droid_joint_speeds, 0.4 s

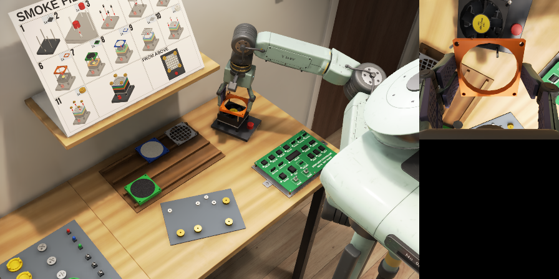R joints 60 107 -75 98 -72 99 -80, 723 -62 146, 6 2 -100, -85 -52 -6, 79. Torso joints 569. Base. Camera -129 732 1164, 54 -44 -71, -62 -78 1

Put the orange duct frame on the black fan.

[-0.21, 0.03, -0.17, -0.53, -0.01, 0.13, 0.03, 0.41, 0.000, 0.000, 0.000, 0.000]
